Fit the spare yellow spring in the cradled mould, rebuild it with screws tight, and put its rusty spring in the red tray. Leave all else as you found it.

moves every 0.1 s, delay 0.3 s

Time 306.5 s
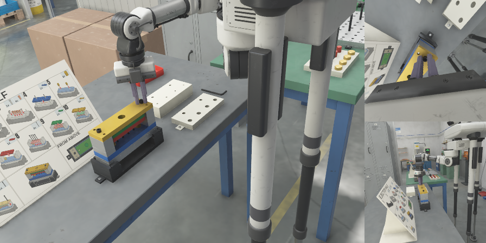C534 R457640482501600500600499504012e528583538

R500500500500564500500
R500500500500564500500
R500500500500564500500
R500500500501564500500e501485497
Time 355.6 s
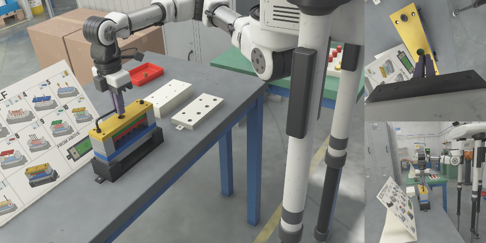C534 R445634462500600501569500427005e508584526

R502500498500504500500
R504500496500508500500
R506500494500513500500
R507500492500516500500
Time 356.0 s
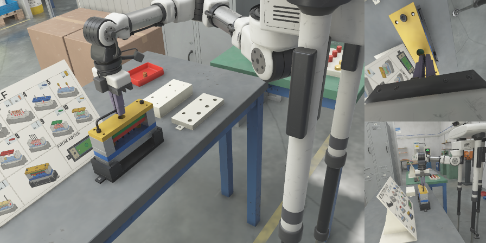C534 R445635462500600501569500427005e508584526

R507500490500518500500
R506500489500519499500
R506500489499519499500
R505501489499518500500e495499496
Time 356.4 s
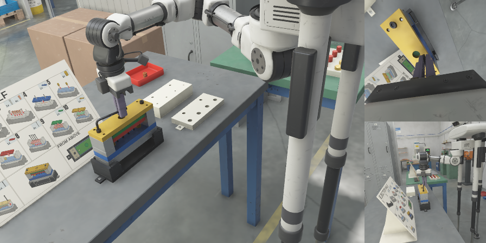C534 R447635460500600501556501417005e508583526

R504500488500518500500e494500497
R504500487500519500500
R503501487499519500500
R502501487499519500500
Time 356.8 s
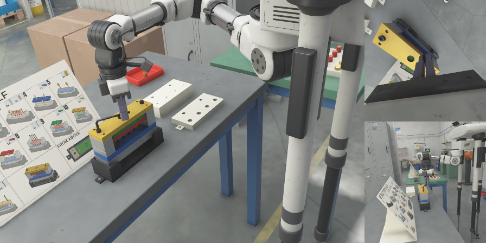C534 R450635455500600500529500404005e506582525

R501500487499519499500
R500500487500519500500
R499500487500519500500
R498500486500519500500
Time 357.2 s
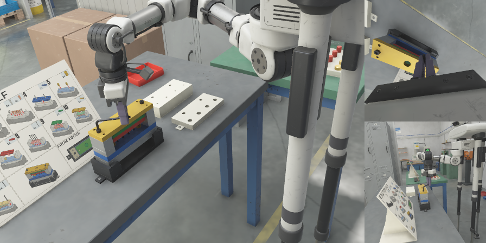C534 R450635450501600500503500400005e504580523

R497500486499520500500
R496500487499519500500
R496500489499516500500
R497501491499512501500
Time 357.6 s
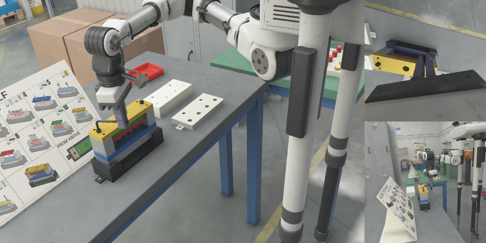C534 R450635445501600501477501403005e500577520

R498501494499507501500
hold
R499500498
hold
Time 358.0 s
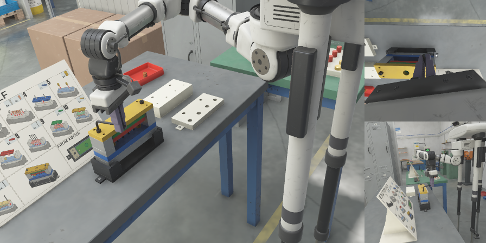C534 R449635441501600500459501409005e497576518

hold
R498500496499504500500
R497500494500508500500
R496500491500512500500
R495500490499514501500
R494501489499516501500
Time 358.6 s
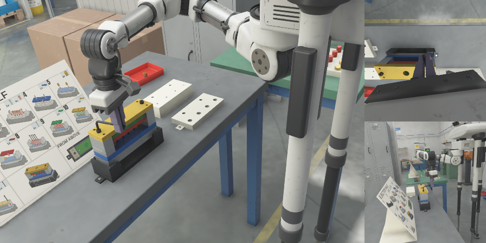C534 R449635441501600500458500409005e496575517

R492500489499517500500
R492500490499517500500e492501493
R492500490499516501500
R493500492499514501500
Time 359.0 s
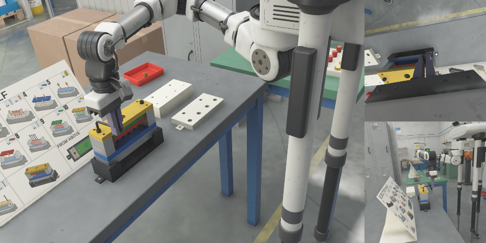C534 R447635439501600500444501417005e494574515

R493500493499511500500
R495500495499507500500
hold
hold
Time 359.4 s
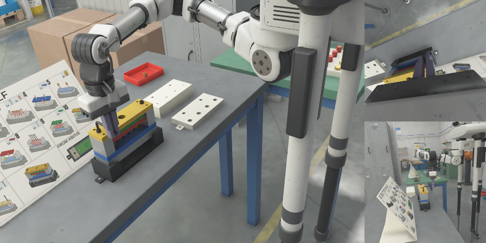C534 R445635436501600500427501432005e491573512

R500500499499497501500
R502500501499493501500
R503500503499491500500
R503500503500491500500
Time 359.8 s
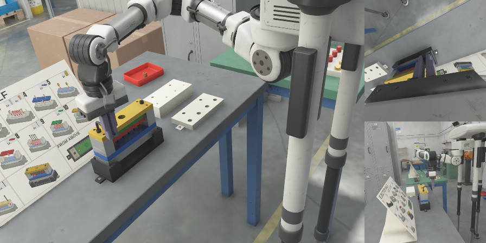C534 R444635435502600500424501435005e491573512

R502500502500494500500
hold
R500499500499500500500
R499498499500501500500
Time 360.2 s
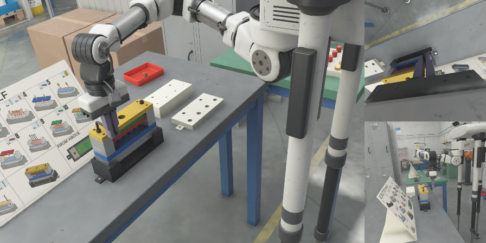C534 R445635436501600500431500428005e492574513

R500497500500499500500
R501497501500497500500
R501496501500498500500
R500495500500500500500
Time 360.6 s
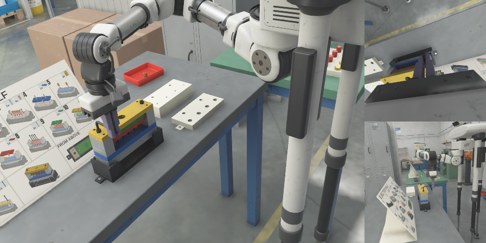C534 R445635436501600499432500427005e492574513

R500495500500501500500
R500498500
hold
hold
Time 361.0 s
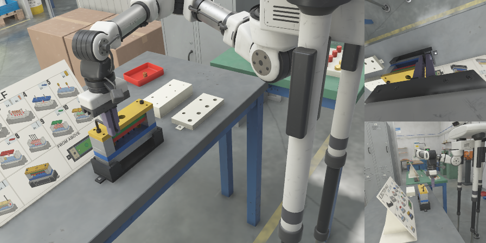C534 R446633436501600500433500425005e492573513

R500493501499500501500
R501489503497500503500
R504492509489500509500
R507502515481499516500
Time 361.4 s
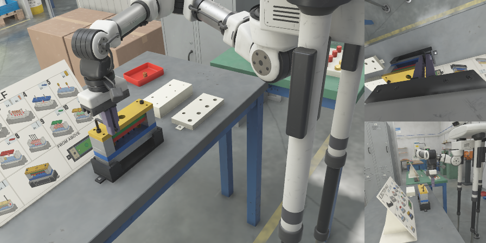C534 R446632436501600499433500426005e493573513

R510505520474499520500
R511504521472499522500
R511503521472499523500e594582531
R512503521472499523500
